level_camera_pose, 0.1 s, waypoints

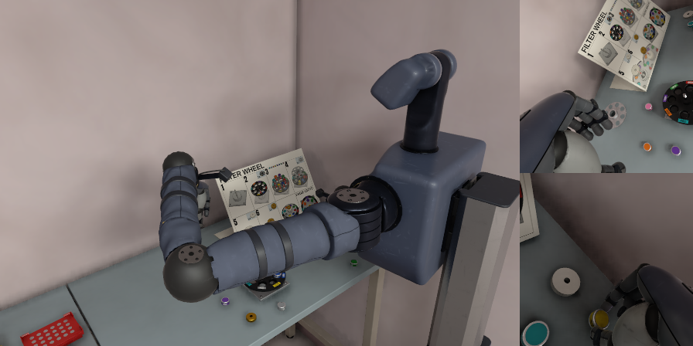R 316 862 1319, 0 100 0, 60 0 80, 10, tips 15 29 124, 15 64 126, 7 44 71, -10 40 63, -21 39 57. L -170 569 943, 0 100 0, -7 0 -100, 42, tips 15 -18 125, 21 -75 125, 4 -75 125, -12 -76 122, -27 -78 109. Camera 891, -1 42 91, 100 3 0
R579715580500600500560500580010t500500500i500500500m500500500r500500500l500500500 L458642486500600500493500400042t500500500i500500500m500500500r500500500l500500500

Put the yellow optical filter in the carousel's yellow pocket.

R572713572500600500543500590000t501512497i502489497m500500497r500500498l501501498 Lt500500499
